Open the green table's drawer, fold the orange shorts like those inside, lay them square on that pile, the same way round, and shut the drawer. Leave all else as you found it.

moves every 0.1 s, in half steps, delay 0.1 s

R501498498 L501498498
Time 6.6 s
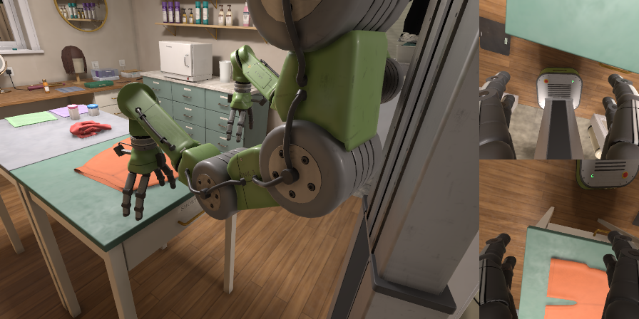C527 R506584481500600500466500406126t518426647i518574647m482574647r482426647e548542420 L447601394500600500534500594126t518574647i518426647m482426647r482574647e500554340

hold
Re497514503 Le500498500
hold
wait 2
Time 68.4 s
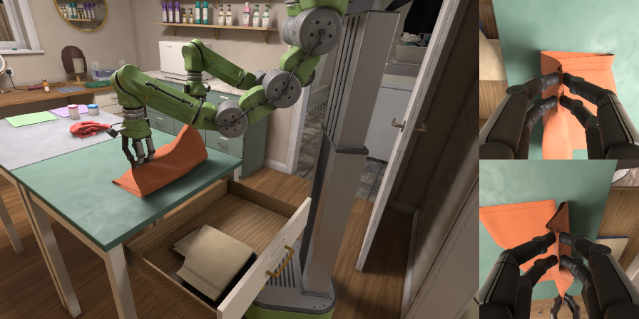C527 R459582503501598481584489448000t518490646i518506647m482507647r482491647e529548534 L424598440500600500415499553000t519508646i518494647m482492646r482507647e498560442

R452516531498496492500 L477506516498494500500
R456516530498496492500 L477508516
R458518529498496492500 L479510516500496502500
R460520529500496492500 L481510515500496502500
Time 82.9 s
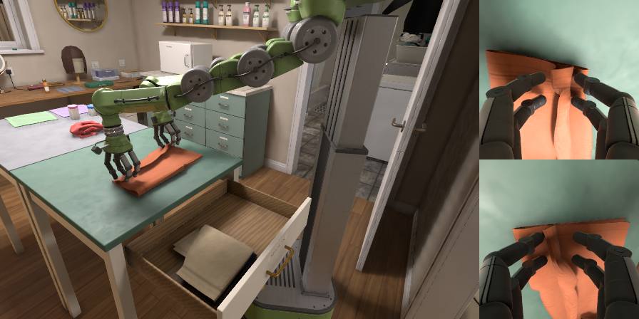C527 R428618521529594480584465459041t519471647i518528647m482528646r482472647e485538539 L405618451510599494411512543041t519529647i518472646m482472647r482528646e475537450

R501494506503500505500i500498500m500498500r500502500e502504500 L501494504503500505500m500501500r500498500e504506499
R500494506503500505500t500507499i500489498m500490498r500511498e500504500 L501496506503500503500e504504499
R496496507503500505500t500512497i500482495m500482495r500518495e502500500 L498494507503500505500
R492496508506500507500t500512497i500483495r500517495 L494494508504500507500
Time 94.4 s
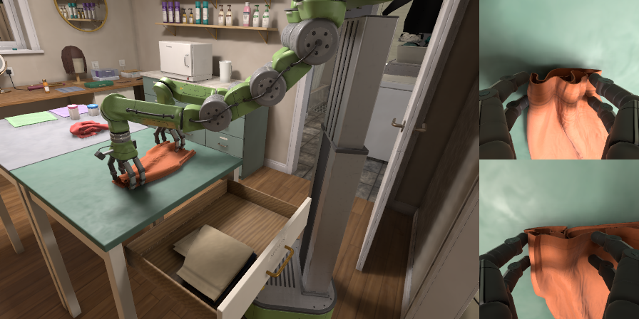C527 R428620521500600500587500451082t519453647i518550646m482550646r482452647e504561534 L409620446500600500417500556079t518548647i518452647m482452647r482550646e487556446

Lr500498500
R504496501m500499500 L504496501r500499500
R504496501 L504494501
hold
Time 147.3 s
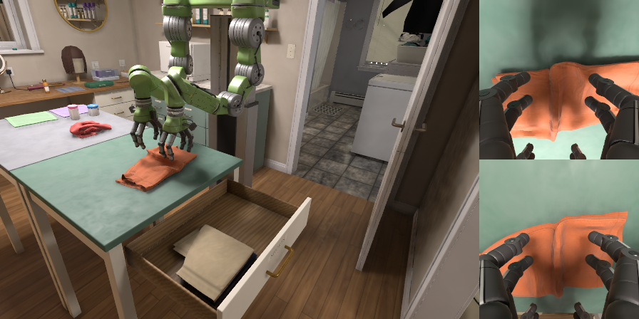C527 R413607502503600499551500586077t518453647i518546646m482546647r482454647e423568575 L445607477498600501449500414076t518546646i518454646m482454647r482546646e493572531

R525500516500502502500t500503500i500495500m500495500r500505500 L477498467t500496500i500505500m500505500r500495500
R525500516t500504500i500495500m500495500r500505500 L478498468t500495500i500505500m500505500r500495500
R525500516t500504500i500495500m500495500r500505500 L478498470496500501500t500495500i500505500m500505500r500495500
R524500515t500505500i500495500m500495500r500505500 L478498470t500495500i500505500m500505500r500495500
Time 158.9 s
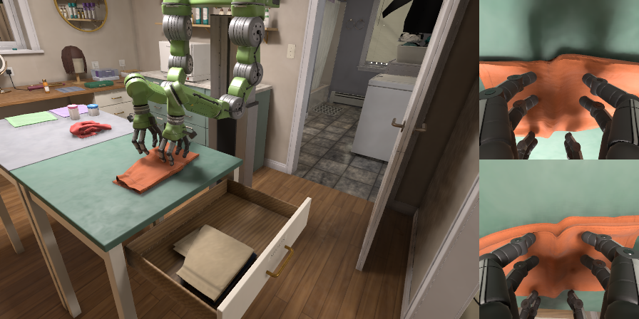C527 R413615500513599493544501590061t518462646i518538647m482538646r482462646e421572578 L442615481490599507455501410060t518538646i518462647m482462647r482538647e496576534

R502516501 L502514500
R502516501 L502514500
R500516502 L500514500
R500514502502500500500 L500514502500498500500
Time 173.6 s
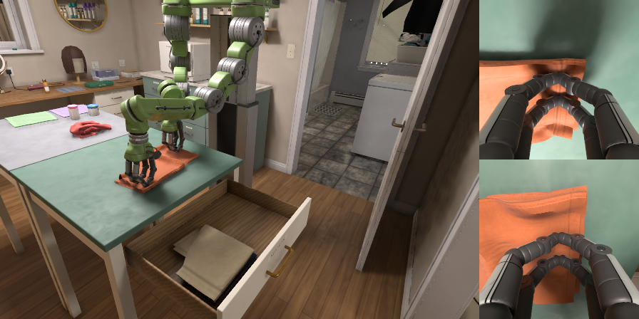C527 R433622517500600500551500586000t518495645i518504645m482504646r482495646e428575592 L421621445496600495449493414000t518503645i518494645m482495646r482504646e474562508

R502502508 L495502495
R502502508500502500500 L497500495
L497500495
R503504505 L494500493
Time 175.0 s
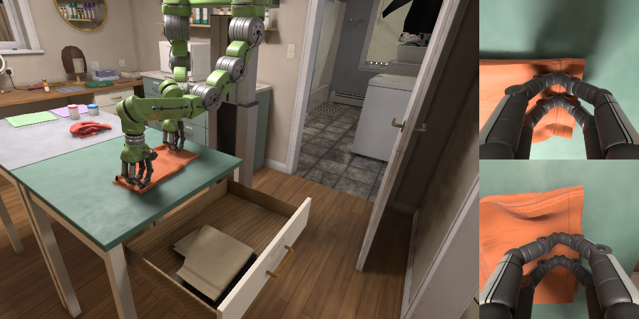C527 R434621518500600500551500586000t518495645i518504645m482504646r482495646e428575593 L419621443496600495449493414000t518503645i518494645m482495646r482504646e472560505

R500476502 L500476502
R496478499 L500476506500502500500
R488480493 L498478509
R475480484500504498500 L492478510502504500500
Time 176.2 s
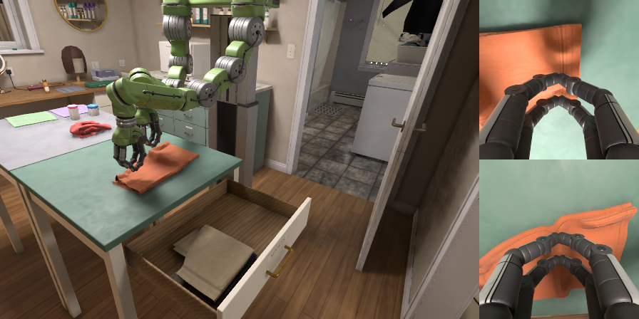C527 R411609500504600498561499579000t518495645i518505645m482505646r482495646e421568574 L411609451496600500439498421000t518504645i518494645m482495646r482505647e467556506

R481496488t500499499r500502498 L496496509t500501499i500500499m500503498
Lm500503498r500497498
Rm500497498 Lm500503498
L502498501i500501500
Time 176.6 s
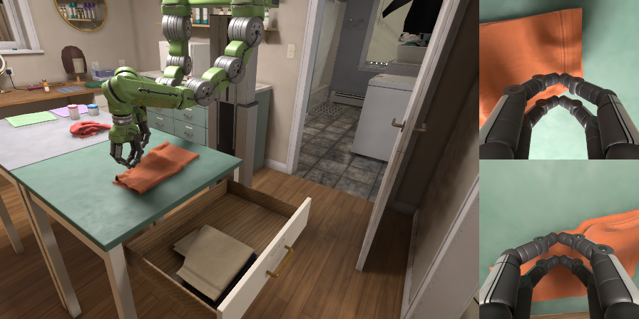C527 R404608495505600497563499578000t518492645i518505645m482506646r482494646e418566569 L409608453496600502436499423000t518507645i518493645m482494646r482507646e466555506

Rt500498501i500503502m500502501r500498501 Lt500506502i500495502m500496501r500503501
Ri500502502 Lt500503502i500498502m500498501r500502501 B502499505
Lt500501502i500500502 B508495519
Rt500500501m500499500r500500501 Lt500498500m500501500r500499500 B515490537
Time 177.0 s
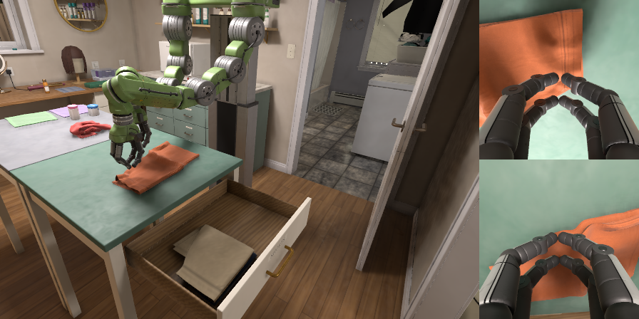C527 R404608495505600497562499578001t518490646i518507647m482508646r482492646e418566569 L409608453496600502436499423004t518511646i518491646m482492646r482508647e466554506

Rt500501500i500499499r500501500 Lt500497500i500503500m500502500 B519488547
Rt500502500m500498500r500502500 Lt500496500i500503499m500502500r500498500 B518489544
Rt500503500i500498500r500502500 Lm500498500r500501500 B513492529
Rm500498500r500502500 Lt500491495i500516492m500513493r500486493
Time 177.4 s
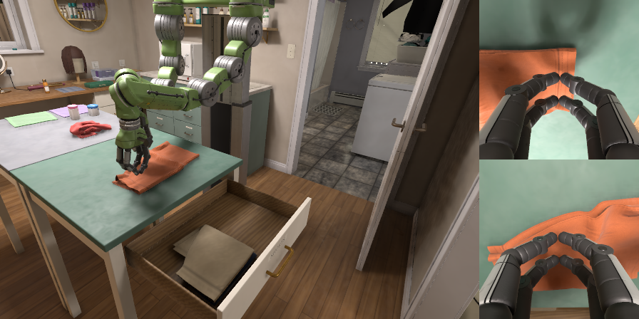C527 R409608481506600498552499586000t518491646i518507646m482507646r482492647e414566556 L420608440496600502447500415000t518507647i518493647m482493647r482507647e469554501

Rt500503500i500498500r500502500 Lt500480487i500532480m500530481r500470480
Rt500508496i500487493m500487494r500514493 Lt500482489i500529482m500527484r500473483
Rt500520489i500470481m500471482r500530481 Lt500490494i500518490m500517491r500483491
Rt500518490i500473483m500473484r500527483 Lt500497498i500508496m500506497r500494497
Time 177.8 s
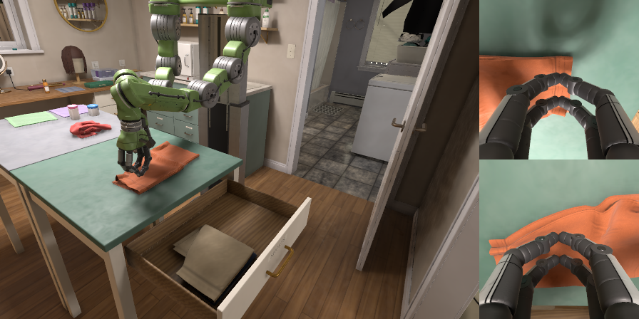C527 R410608481505600498551499586000t518493646i518506647m482506647r482494647e414566557 L421607440496600502448499415000t518505645i518496646m482495645r482505645e469555501

Rt500510495i500483491m500484491r500517491 Lt500501500i500503499m500501500r500498500
Rt500502498i500494497m500494497r500506497 Lt500500499r500498499
Rt500500499i500498499m500498499r500503499 Li500502499r500498499
Rt500500499 Lm500502499
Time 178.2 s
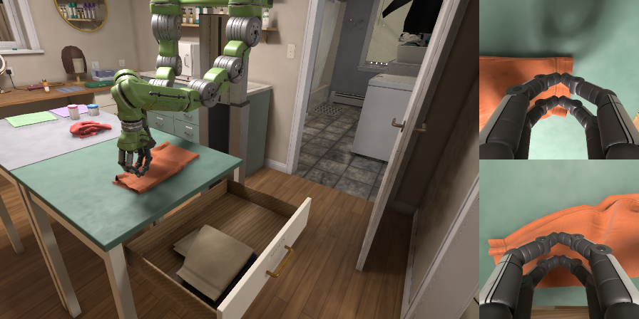C527 R410608480505600498551499586000t518493646i518504646m482506646r482495646e414566556 L421608440496600502448500415000t518508646i518495646m482493646r482506646e469554501

Rr500503498
R500498500t500500499i500499499m500498498r500502498 L503498503t500499500i500501499m500501499r500499499
R498502490t500493501i500508501m500507500r500493500 L502502500t500507501i500492501m500493501r500507501
R495504481t500483501i500520501m500519501r500481501 L503504497502500500500t500517501i500480501m500482501r500519501
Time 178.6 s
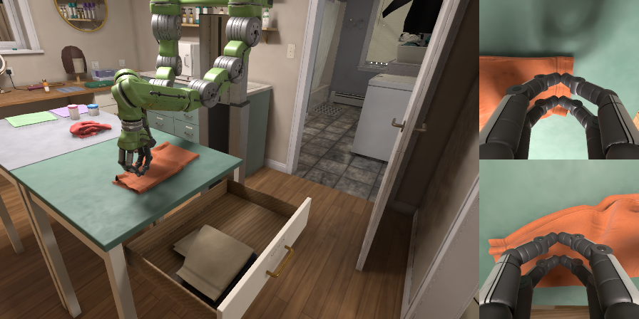C527 R410608481505600498551499586000t518492646i518505646m482507646r482494646e414566556 L421607440496600502448499415000t518509645i518495646m482493646r482507646e469555501

R494504475t500480501i500524501m500523501r500477501 L505504497t500520501i500476501m500478501r500523501
R493504473502500500500i500518500 L506504499r500517500
R493504471m500509500 L506506500502500500500m500491500
R492506469t500499500i500503500r500497500 L508506498t500501500i500497500
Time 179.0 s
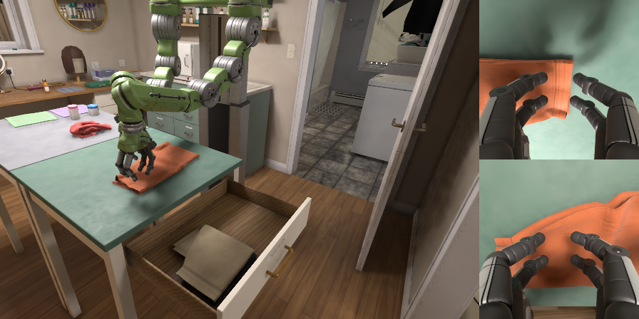C527 R408609475506600499551498586038t518472647i518526647m482527647r482473647e413564551 L421609439496600503448500415038t518528647i518474647m482474647r482527647e470554500

R492506467 L507506496
R491506465500500498500m500499500r500501500 L507508496501500498500m500501500
R491506463i500499500 L506508499m500501500r500499500
R491506463500502500500 L506506499502500500500
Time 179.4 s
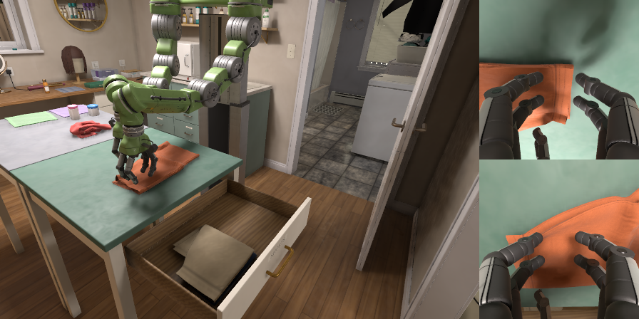C527 R407611468506600500551497586042t518471647i518529647m482529647r482470647e411562544 L423611438497600504448502415042t518529647i518471647m482471647r482529646e470554499

R491506465500502500500 L508508498t500499500i500501500m500501500
R491506465t500501500r500501500 L509506496502500500500
R492504467 L508506498
R492504469500500500500 L506504499
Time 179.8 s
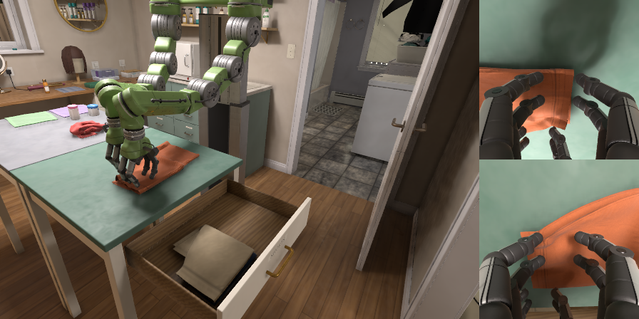C527 R404613459507600501552496586041t518471647i518529647m482529647r482471647e410557536 L424613437498600506448504415041t518528647i518471647m482472647r482529646e470553498

R493504471 L506506499502500500500
R494504475 L506504499
R495504479 L504504501
R496502484500500498500 L504502501500500498500
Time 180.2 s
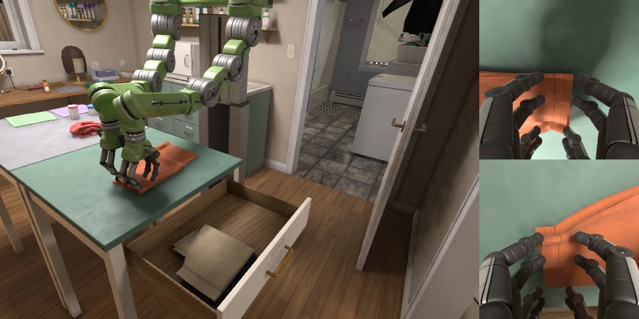C527 R403614453507600501552495586041t518472647i518528647m482529647r482472647e409552529 L425614436498600507448505415040t518528647i518472647m482472647r482529646e470553497

hold
hold
hold
hold
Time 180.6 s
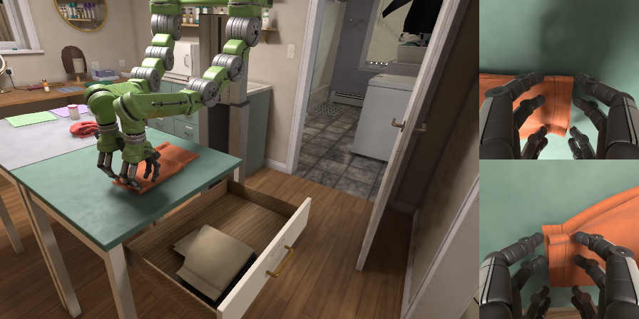C527 R402615450508600501552495586041t518472647i518528647m482529647r482472647e408549526 L426615436499600507448505415040t518528647i518472647m482472647r482528646e470553496

hold
R501496504 L501496504
hold
hold
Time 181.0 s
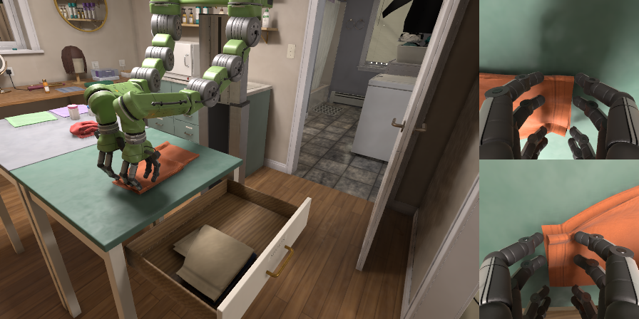C527 R402614450508600501552495586041t518472647i518528647m482529647r482472647e408549527 L426614436499600507448505415040t518528647i518472647m482472647r482528646e470553497

hold
R499502504500500502500 L500502502
R499506502 L499506502
R500510502 L499510502
R500510502500500502500 L499512502500498498500
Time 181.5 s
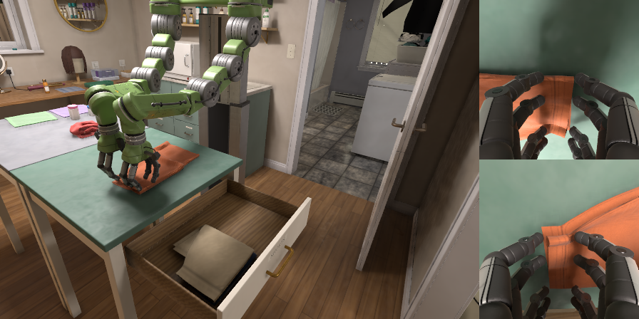C527 R402616450507600502552495586041t518472647i518528647m482529647r482472647e408549526 L425615436499600507448505415040t518528647i518472647m482472647r482528646e470553496

R499512502 L500514502
R498512500500500502500 L499512502498500499500
R498514500500500502500 L498512500
R499512502500500502500 L499512502500500498500
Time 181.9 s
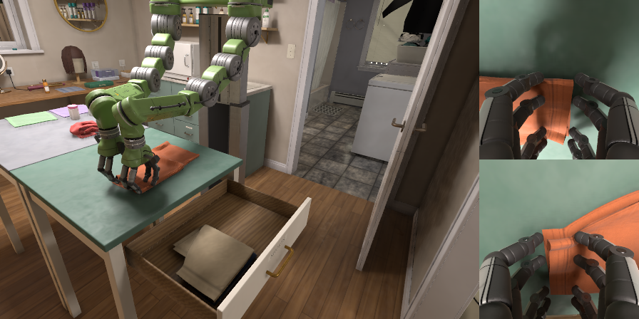C527 R402619450506600502552495586041t518472647i518528647m482529647r482472647e408549525 L425619436500600506448505414040t518528647i518472647m482472647r482528646e469552496

R499510502500502502500 L500510502500500498500
R500508502500502502500 L500508502
R500502502500500502500 L500502502498500499500
L500498502
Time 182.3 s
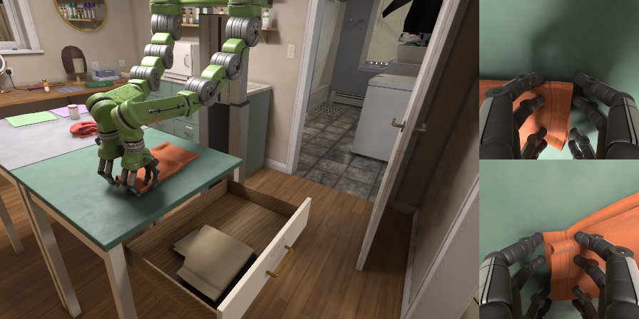C527 R402621450504600503552495585041t518472647i518528647m482529647r482472647e408548524 L425621436501600506448506414040t518528647i518472647m482472647r482528646e468552496

hold
hold
hold
R501502504 L503500503
L501502504
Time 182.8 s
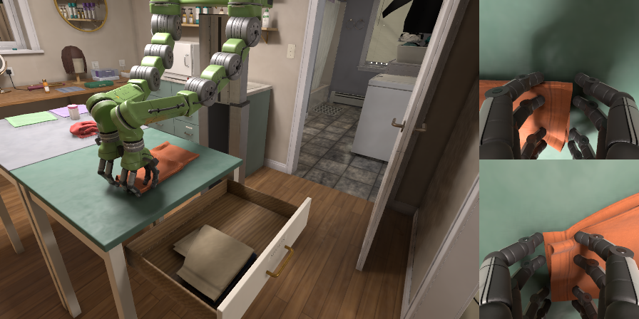C527 R402621450504600503552495585041t518472647i518528647m482529647r482472647e409548524 L425621436502600505449505414040t518528647i518472647m482472647r482528646e468552496

R501502504 L501502504
R501502504 L500502502
hold
R499502504 L503504503
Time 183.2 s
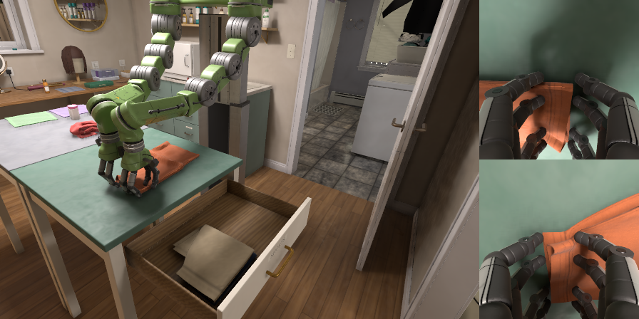C527 R402622450504600503552495585040t518472647i518528647m482528647r482472647e409548524 L425622436502600505449505414040t518528647i518472647m482471647r482528646e468552496

R499504502
L501504504m500501500
hold
R501504504 L500506502
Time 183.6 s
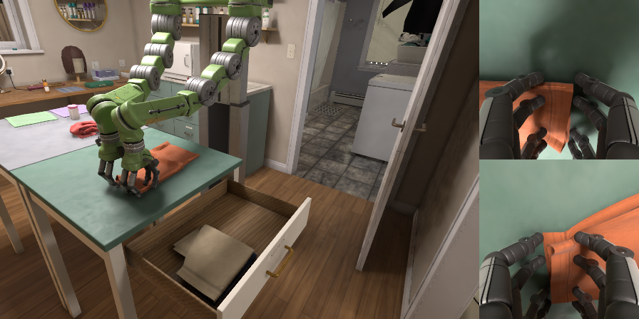C527 R402622450504600503552495585040t518472647i518528647m482528646r482472647e408547524 L425622436501600505449505414040t518528647i518472647m482472646r482528646e468552496

hold
hold
hold
R500506502
Lt500501500
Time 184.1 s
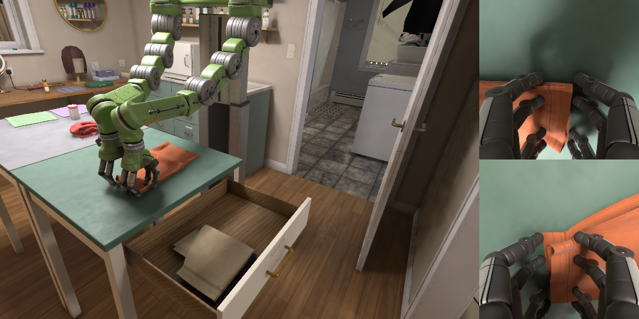C527 R402622450504600503552495585040t518472647i518528646m482528646r482472647e408547523 L425622436501600505449505414040t518527647i518472647m482471646r482528646e468552495

hold
Ri500499500m500499500
Lt500501500m500502501
Rt500503500i500497500m500497500r500503500 Lt500498500i500504499r500498500
R502506508t500505500i500495500m500495500r500505500 L503506505t500496500i500506499m500504500r500495500
R502504510r500505500 L504506509i500506500m500505500
R505504511t500505500m500495500r500505500 L507504511t500496500i500505500r500495500
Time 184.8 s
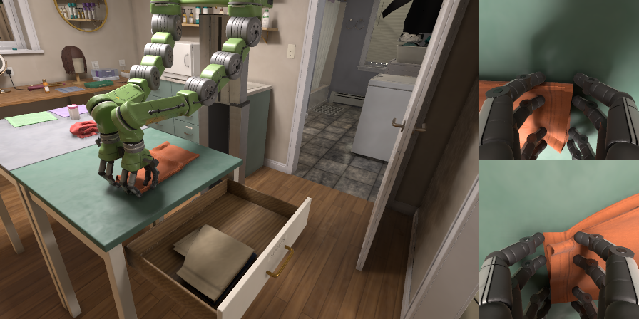C527 R402622450504600503552495585037t518474647i518527646m482527646r482474647e409547524 L425622436501600506448505414035t518526646i518474646m482472646r482527646e468552495

R504506509t500505500i500496501m500496501r500506500 L507504511t500496500i500504500m500504500r500495500
R505506511t500505500i500496501m500496501r500506500 L507504511500500500500t500495500i500505500m500504501r500495500
R505506511t500505500i500496501m500496501r500506500 L507504511t500496500i500505500m500503501r500495500
R505506511t500505500i500495500m500495500r500506499 L506504509t500496500i500505500m500503501r500495500
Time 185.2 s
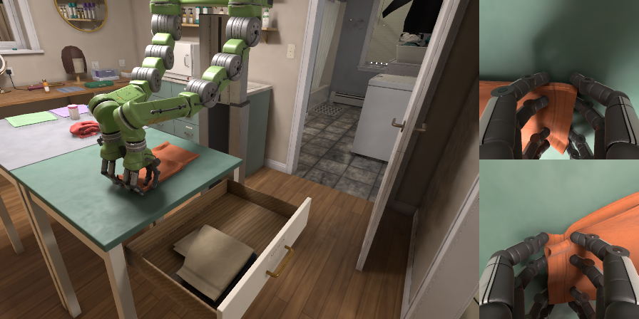C527 R403622451504600503552495585026t518480647i518522646m482522647r482479647e409550526 L426622437501600506449505414025t518521646i518480646m482479645r482521647e469554497

R505506511t500506500i500496500m500495500r500507499 L504504509t500496500i500505500m500503501r500495500
R505506513t500506500i500496500m500495500r500507499 L507504511t500496500i500505500m500503501r500495500
R505506513t500506499i500496500m500495500 L507504511t500496500i500505500m500503501r500494500
Rt500506500i500497501m500496501r500506500 Lt500496500i500505500m500503501r500494500
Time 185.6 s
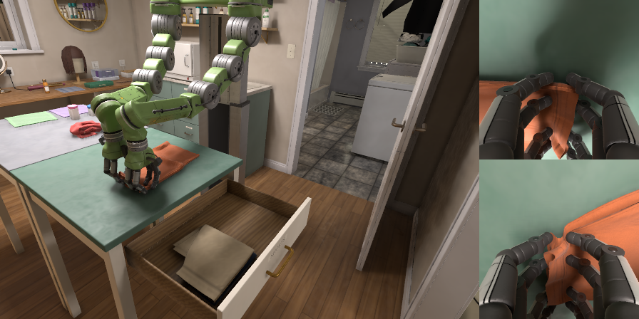C527 R403622453504600503552495585015t518485647i518516646m482516646r482485647e410552527 L426622439501600506448505414014t518516646i518486647m482484646r482517647e470555499

Rt500507499i500497501m500496500 Lt500496500i500505500m500503501r500494500
Ri500496500m500495500r500506499 Lt500496500i500505500m500503501r500493499
R501508506t500507499i500495500m500494500r500507499 Lt500496500i500505500m500504500r500493499
Rr500507499 Lt500496500i500505500m500504500r500492499
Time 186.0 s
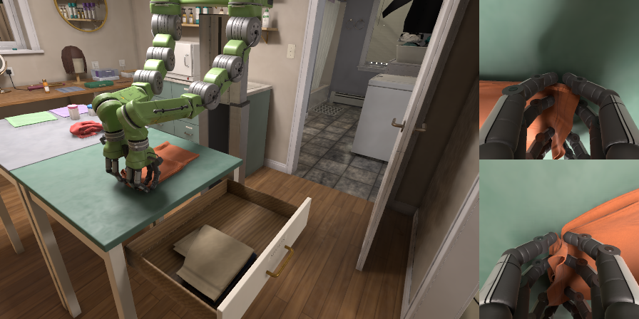C527 R404622453504600503552496585007t518491647i518513646m482513647r482488647e410552528 L427622439501600506449505414004t518511646i518491647m482487646r482514648e471556499

Rt500506499i500498500m500499499r500504499 Lt500496500i500505500m500500501r500497499
Rt500508496i500490496m500488495r500512495 Lt500495500i500506500m500499500
R501508504t500520489i500473486m500471485r500529484 Lt500495500m500500499
Rt500530480i500459473m500458472r500541471 Lt500494500m500501500
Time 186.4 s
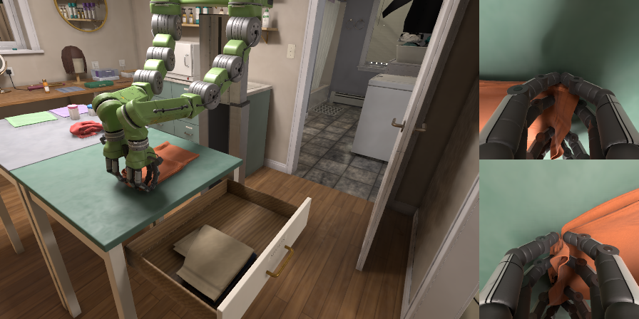C527 R404622453504600503552496585004t518493648i518513647m482512647r482490647e410552528 L427622439501600506449505414000t518508647i518495648m482487647r482514648e471556499

Rt500531478i500457469m500457468r500543467 Lt500493499m500499500
Ri500457470 L503506505t500489494i500518491m500513495r500483493
Rm500458469 Lt500477486i500535478m500530485r500466482
Rt500530479 Lt500468477i500546462m500542472r500455468
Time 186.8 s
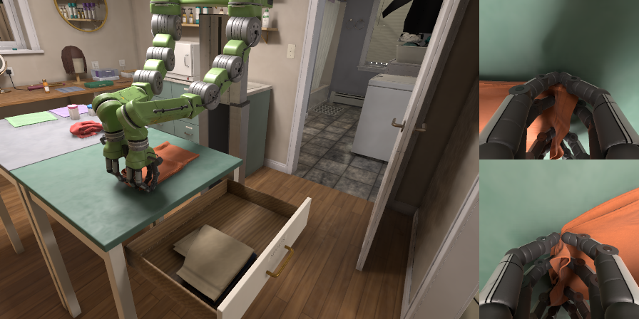C527 R404622453504600503552495585001t518495646i518511646m482509646r482491646e410552528 L427622439501600505449505414000t518505647i518495648m482491644r482509646e471556499

Lt500468477i500546461
Li500546462r500458469
Lt500469478
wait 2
R500502506 L503502503
R501496506500500500500 L503496503500500500500
R501490506498500500500r500542468 L503490505499500502500
